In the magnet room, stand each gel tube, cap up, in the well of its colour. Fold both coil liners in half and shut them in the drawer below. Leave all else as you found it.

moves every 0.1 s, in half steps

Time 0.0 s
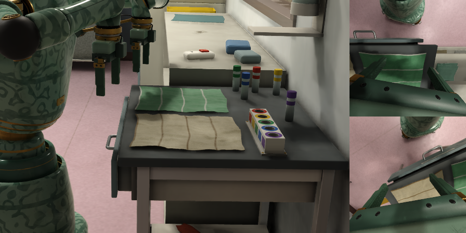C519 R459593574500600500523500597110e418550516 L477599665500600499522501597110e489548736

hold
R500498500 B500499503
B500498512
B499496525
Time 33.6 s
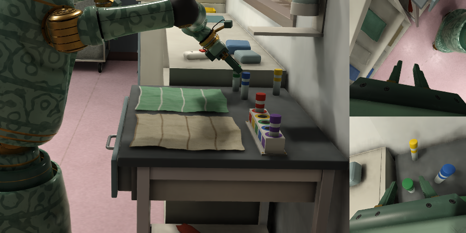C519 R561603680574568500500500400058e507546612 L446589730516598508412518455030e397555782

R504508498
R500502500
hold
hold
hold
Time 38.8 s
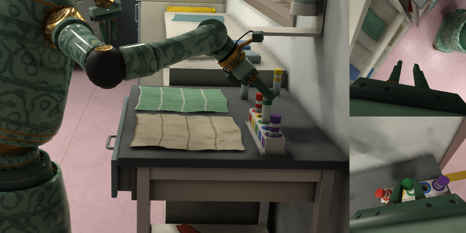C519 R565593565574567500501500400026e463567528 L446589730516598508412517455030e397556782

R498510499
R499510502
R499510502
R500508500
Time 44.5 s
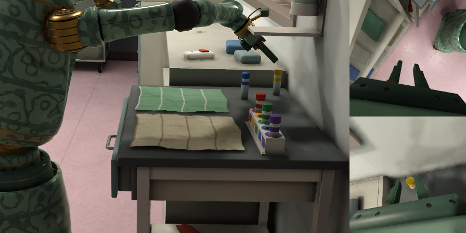C519 R589591671574567500500500400035e507548611 L446589730516598508412518455030e397556782

hold
hold
hold
R500500500500500500523
R503504500
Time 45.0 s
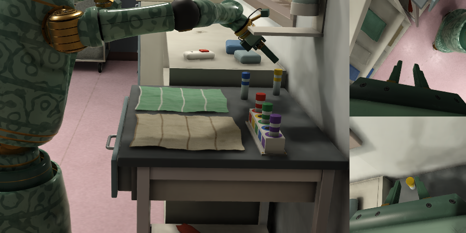C519 R589591671574567500500500400053e507548611 L446589730516598508412517455030e397556782

R507514498
R511524496
R515532495
R518538494
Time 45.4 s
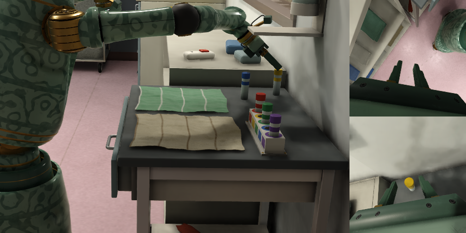C519 R592596670574567500500500400058e508552613 L446589730516598508412518455030e397556782

R517536496
R513528498
R508516499
R504506498
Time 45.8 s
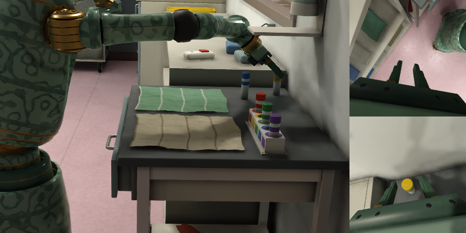C519 R595603670574567500500500400058e507556615 L446589730516598508412518455030e397556782

hold
hold
R498500499500500500466
hold
hold
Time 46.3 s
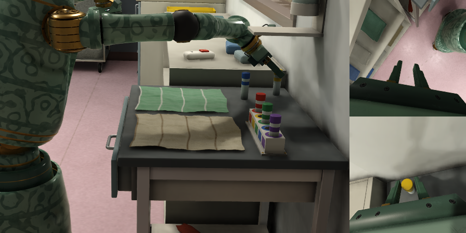C519 R595603670574567500500500400036e507557615 L446589730516598508412518455030e397556782

hold
hold
R500494500500500500497
R500488500
R498474499
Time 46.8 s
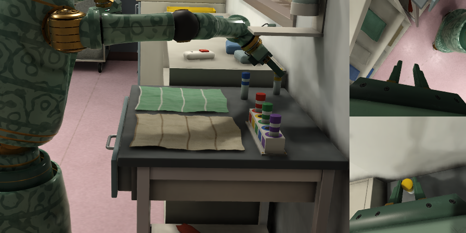C519 R595602670574567500500500400026e507556615 L446589730516598508412517455030e397556782

R498458499
R498432499
R496416499
R487406497
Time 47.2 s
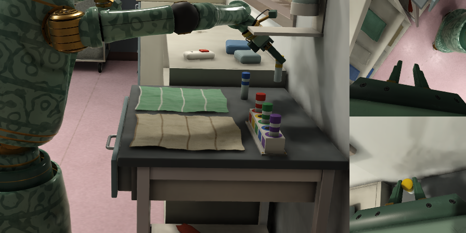C519 R595589670574567500500500400026e507550615 L446589730516598508412517455030e397556782

R472406492
R448426484
R424450474e494446431
R408474468e490450423
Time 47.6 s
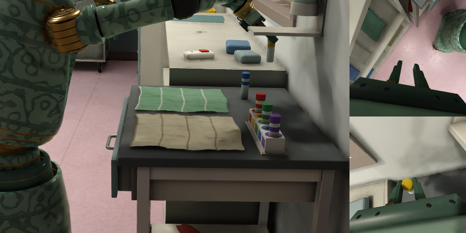C519 R584573666574567500500500400026e506537604 L446589730516598508412517455030e397556782

R398492465
R397502463
R401500459
R414500444
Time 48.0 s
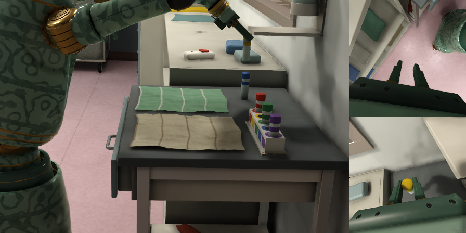C519 R563572659575567501501501400026e503531588 L446589730516598508412517455030e397556782

R435502428
R461502411499500502500
R483502398
R495500393
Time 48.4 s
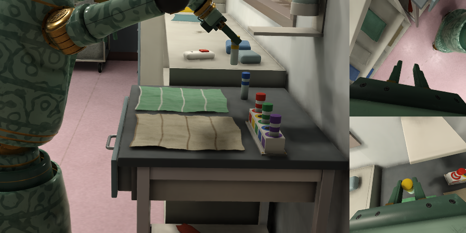C519 R553572640574567501501500400026e497532569 L446589730516598508412517455030e397556782

R500500394
R500500397e454534413
R501500395e449540416
R500500394e448558420
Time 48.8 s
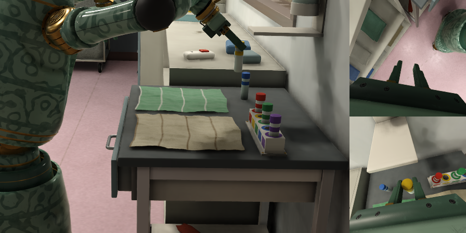C519 R553572620574567501501500400026e487540548 L446589730516598508412517455030e397556782

R503500396
R511500396
R518498397
R531498403
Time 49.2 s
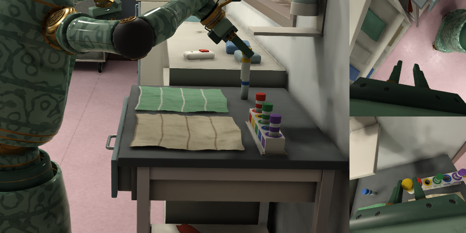C519 R555572597574568501501500400026e476554535 L446589730516598508412517455030e397556782

R542504412
R538520432
R529536451
R516550472500502497500
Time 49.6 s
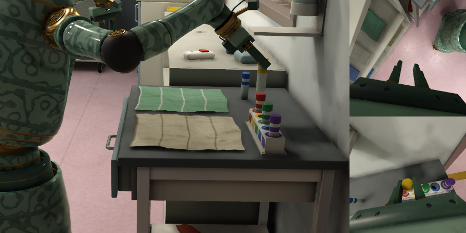C519 R564577578574568501501500400026e471559532 L446589730516598508412518455030e397556782

R506558490
R500552497
R498540499
R498522499
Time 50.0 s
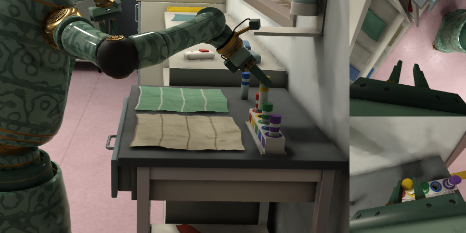C519 R564588576574567500500500400026e468562531 L446589730516598508412518455030e397556782

R500510500
R499502502
hold
hold
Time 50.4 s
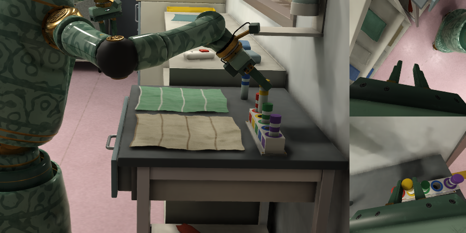C519 R564590577574567500500500400026e468562530 L446589730516598508412518455030e397556782

hold
R500500500
R500504500
R500506500
R500508500
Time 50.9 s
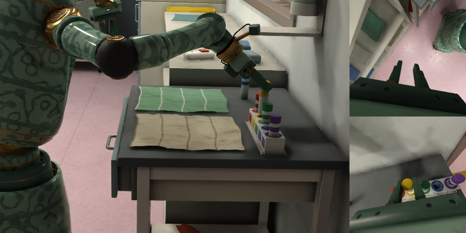C519 R565591577574567500500500400026e468562531 L446589730516598508412518455030e397556782

R498510499
R498510499
R500510500
R500510500
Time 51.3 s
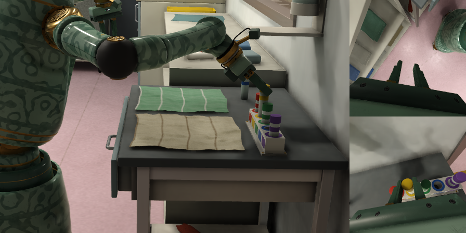C519 R565593577574567500500500400026e468562530 L446589730516598508412518455030e397556782

R498510499
R497510500
R497510500
R500510500
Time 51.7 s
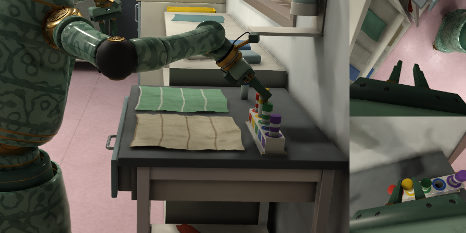C519 R565596577574567500500500400026e468563530 L446589730516598508412518455030e397556782

R500510500
R498508499
R498508499
R500510500
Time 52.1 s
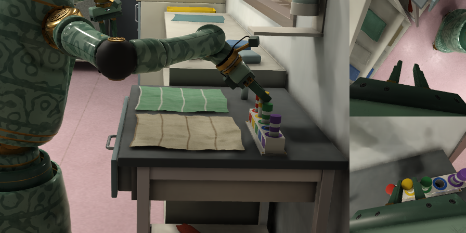C519 R565598576574567500500500400026e468563530 L446589730516598508412518455030e397556782

R500510500
R497510500
R497510500
R500510500
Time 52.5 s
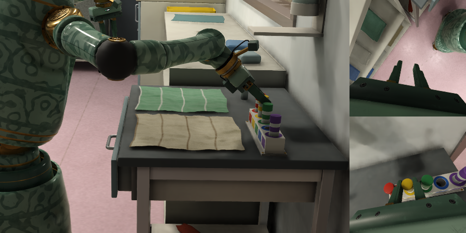C519 R565601577574567500500500400026e468563530 L446589730516598508412518455030e397556782

R500510500
R498510499
R498508499
R498510499
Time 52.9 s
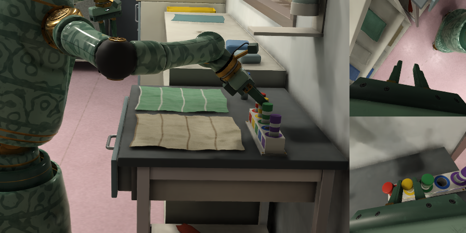C519 R565602577575566500500500400026e468563530 L445589730516598508412518455030e397556782

R498514499
R500500500
hold
hold
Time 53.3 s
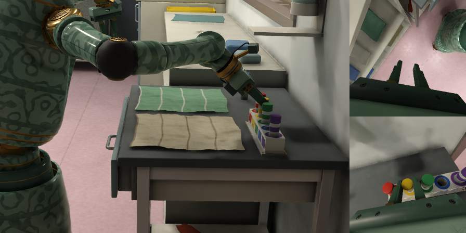C519 R565602577574567500500500400026e468563530 L446589730516598508412517455030e397556782

R498500499
hold
hold
R498500499500500500509
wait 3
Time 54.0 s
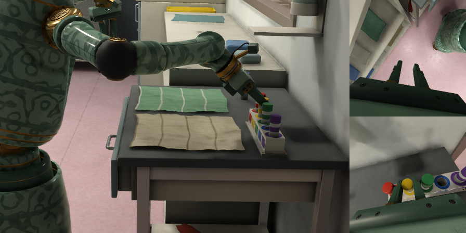C519 R565602577575567500500500400026e468563530 L446589730516598508412518455030e397556782

hold
hold
R497496500
R497492500
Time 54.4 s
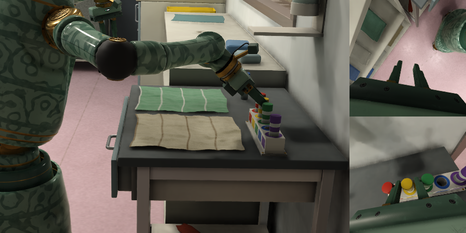C519 R565602577574567500500500400035e468563530 L446589730516598508412518455030e397556782

R494480500
R490462502
R486448517
R483444541
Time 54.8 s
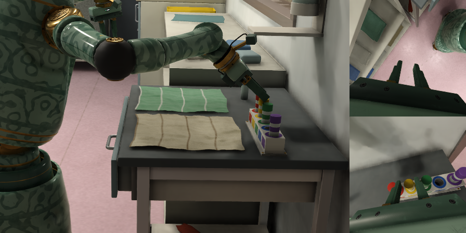C519 R563595578574567500500500400035e468563530 L446589730516598508412518455030e397556782

R482454569
R485472593
R486486604
R488492606e565454551
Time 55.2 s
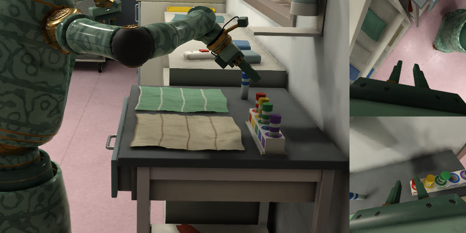C519 R560588594575567500500500400035e478555537 L446589730516598508412518455030e397556782

R486492604502498501500e562452559
R486490604e562452569
R486490604
R488490606
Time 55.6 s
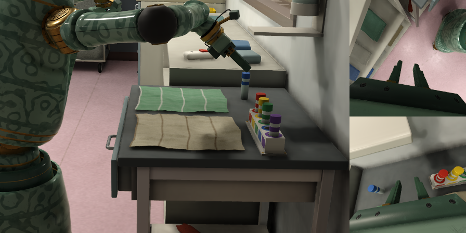C519 R557586621574567501501500400035e492545552 L446589730516598508412517455030e397556782

R487490603
R486490604
R492496601
R500504598e529482592
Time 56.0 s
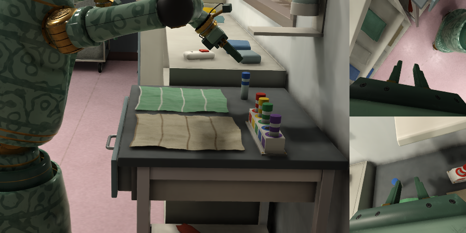C519 R555585644574567501501500400035e501539572 L446589730516598508412518455030e397555782

R510516577
R519526543500500500500
R521528516
R516516503
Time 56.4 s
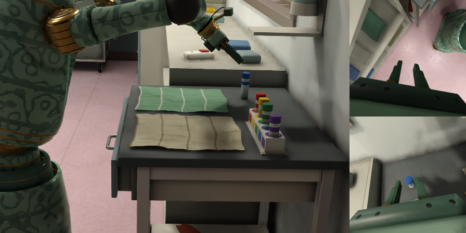C519 R558590655574567500500500400035e505540585 L446589730516598508412518455030e397556782

R506506500
R500500500
hold
hold
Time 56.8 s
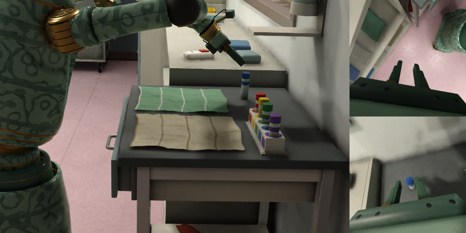C519 R559591656574567501501500400035e505541585 L446589730516598508412518455030e397556782

R501502498500500500523
R501506498
R507514498
R513524498
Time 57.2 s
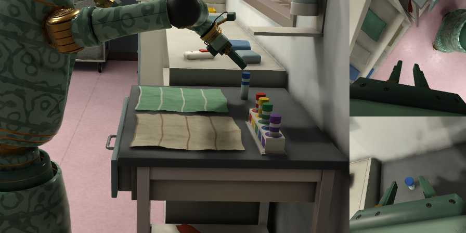C519 R560593655574567501501500400058e506542585 L446589730516598508412518455030e397556782

R517534499
R520540501
R518536500
R514530499
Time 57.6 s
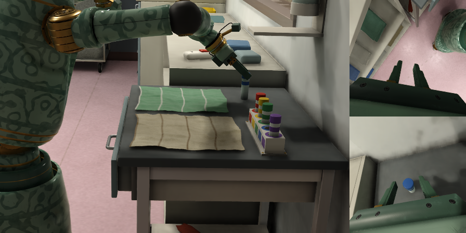C519 R565602655574567500500500400058e507547587 L446589730516598508412517455030e397556782

R508518499
R504506498
hold
R498500499
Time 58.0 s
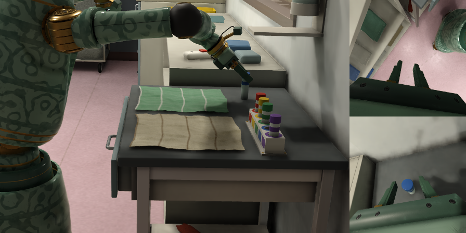C519 R566604655574567501501500400058e507549587 L446589730516598508412518455030e397556782

hold
hold
R500498500500500500466
hold
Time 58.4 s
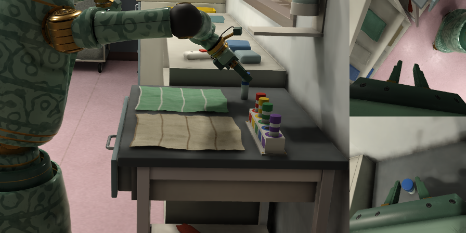C519 R566604655574567501501500400026e507549587 L446589730516598508412517455030e397556782

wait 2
R498498499
R498494499500500500497
R498488499
R498474499
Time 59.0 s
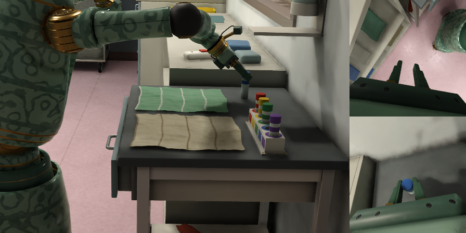C519 R566603655574567501501500400026e507549587 L446589730516598508412517455030e397556782

R497456500
R494432500
R487416499e488452492
R461418496
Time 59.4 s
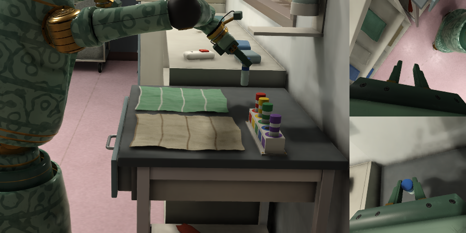C519 R565589655574567501501501400026e506541585 L446589730516598508412517455030e397555782

R439432484
R450452451
R474474414
R495486395
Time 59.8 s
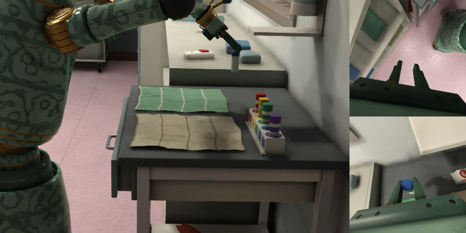C519 R555578645574567501501501400026e501536573 L446589730516598508412517455030e397556782

R508490393
R512494394
R512494394
R512492391
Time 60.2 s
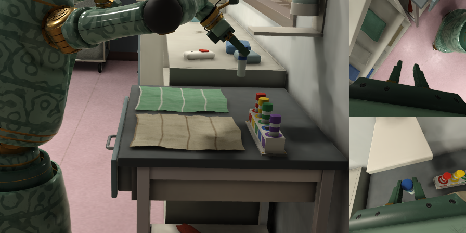C519 R557577625574567501501501400026e492542553 L446589730516598508412517455030e397556782

R511492393
R512492394
R512492394
R514490396
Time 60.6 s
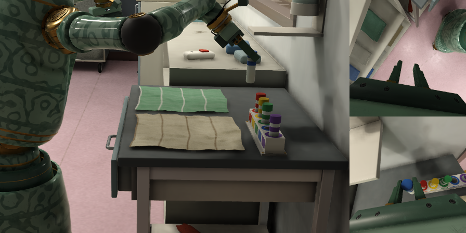C519 R560576601574568501501501400026e480552538 L446589730516598508412517455030e397556782

R512492394
R514492396
R514492396
R512492394
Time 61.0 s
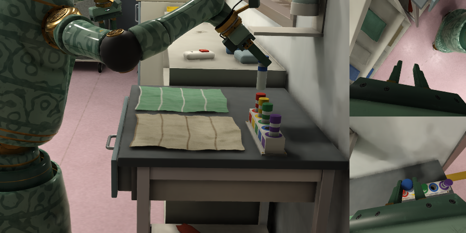C519 R563574575573568501501501400026e469560531 L446589730516598508412517455030e397556782

R511496396500500497500e465532485
R510512416e475528489
R507530437e478524492
R503546463
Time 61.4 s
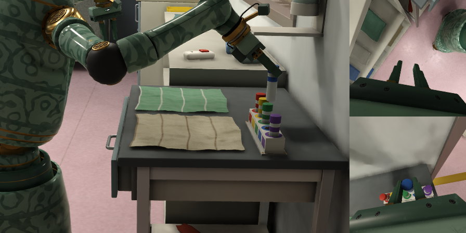C519 R565577556574567501501501400026e463566528 L446589730516598508412518455030e397556782

R502556483
R500552494
R498542499
R497526500
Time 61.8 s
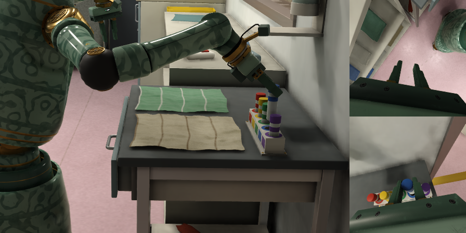C519 R566588553574567501501500400026e459568527 L446589730516598508412518455030e397556782

R499512502
hold
hold
R498498499
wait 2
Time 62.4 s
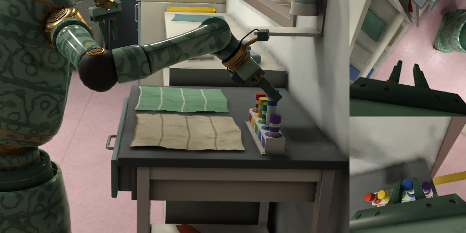C519 R566590553574567501501500400026e459568527 L446589730516598508412518455030e397556782

R498502499
R496506499
R496508499
R498508499
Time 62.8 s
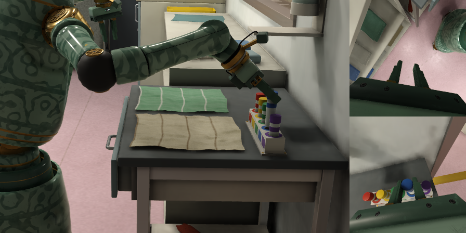C519 R565592553574567501501500400026e458569526 L446589730516598508412518455030e397556782

R498510499
R498510499
R499510502
R499510502
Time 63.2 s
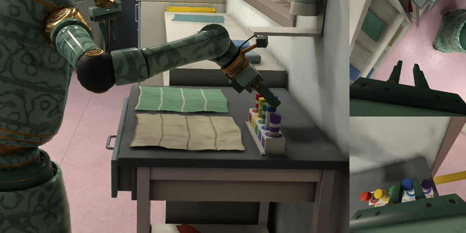C519 R565594553574567501501500400026e458569526 L446589730516598508412518455030e397556782

R498510499
R498510499
R500508500e503508503
R500508500
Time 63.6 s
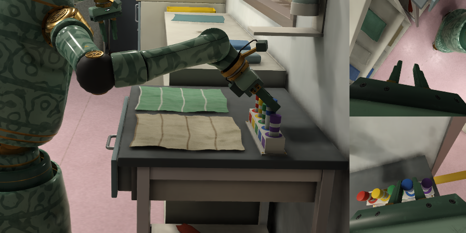C519 R565597553574567501501500400026e458570526 L446589730516598508412518455030e397556782

R498510499
R497512500
R497510500
R500510500
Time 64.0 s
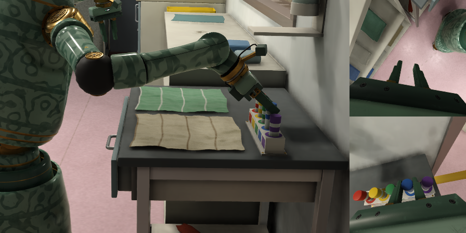C519 R565599553574567501501500400026e457571526 L446589730516598508412518455030e397556782

R500510500
R498510499
R498510499
R500510500
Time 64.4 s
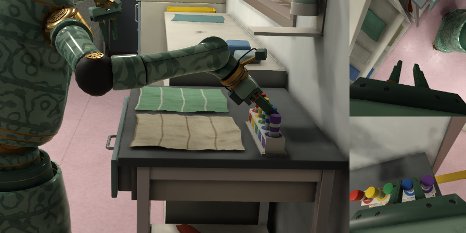C519 R565602553574567501501500400026e457571526 L446589730516598508412518455030e397556782

R500508500
R497508500
R497510500
R498514499
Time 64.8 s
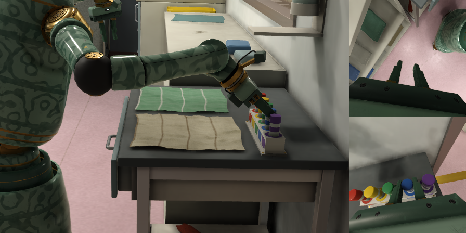C519 R565603553575566501501500400026e457571526 L445589730516598508412518455030e397556782

R500500500
hold
hold
hold
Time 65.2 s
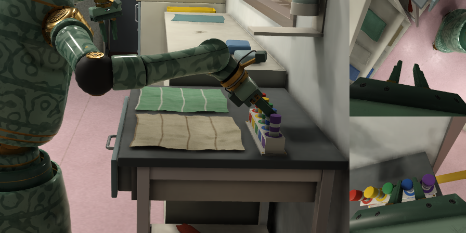C519 R565603553574567501501500400026e457571526 L446589730516598508412518455030e397556782

hold
hold
R498500499500500500509 L500498497
L501498493
R498494499 L507498482
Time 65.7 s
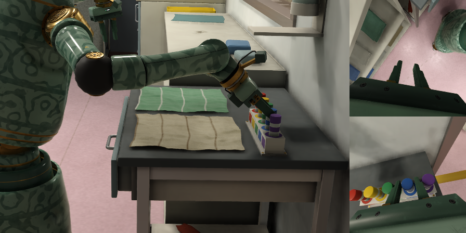C519 R565603553574567501501500400035e457571526 L446589729516598508412518455030e398555782

R497488500 L513498469
R492472501 L521498452
R483454504500502503500 L528498437
R472448523505510510500 L533498425
